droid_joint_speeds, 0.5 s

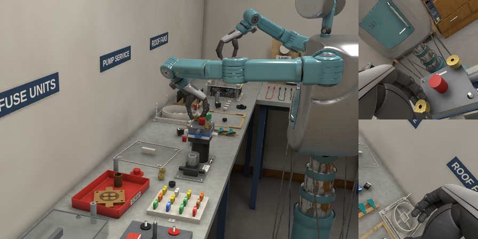R joints 81 73 -50 114 81 -81 24, 473 -339 345, 1 0 -100, 97 26 0, 36, tips 14 21 124, 24 72 125, 6 73 125. L joints 91 6 -95 32 120 -108 -129, 517 121 177, -1 0 -100, 93 37 -1, 20, tips 15 -29 124, 24 -63 125, 6 -66 125. Torso joints 331. Base. Camera 190 1695 699, 23 -92 -32, -97 -26 4

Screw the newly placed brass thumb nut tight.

[0.00, -0.01, 0.00, 0.00, 0.00, -0.01, 0.01, 0.62, 0.000, 0.000, 0.000, 0.000, 0.000, 0.000, 0.000, 0.000, 0.000, -0.01, 0.14, 0.06, 0.19, 0.05, 0.14, 0.28, 0.69, 0.000, 0.010, 0.000, 0.000, -0.011, 0.000, 0.000, -0.005, 0.000, 0.000, 0.000, 0.000, 0.000]
